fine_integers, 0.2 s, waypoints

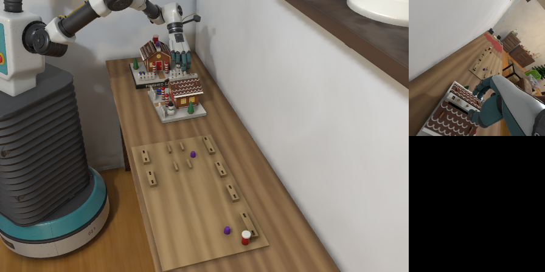R 427 -536 185, -3 -1 -100, -61 -79 3, 33, tips 15 23 124, 24 71 125, 6 71 125, -10 40 66, -22 39 60. Base. Camera -788 -1414 955, 68 42 -60, 55 -83 3
42711,-53563,18534,29542,-10021,-300,3273,1499,2315,12394,2403,7093,12526,636,7084,12509,-995,4002,6592,-2170,3889,5960,0,0,0

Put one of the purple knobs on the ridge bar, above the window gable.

42711,-53563,18534,29546,-10024,-302,3260,1512,2295,12396,2400,7101,12523,632,7092,12505,-1001,4049,6551,-2147,3883,5961,-1828,-5342,-800
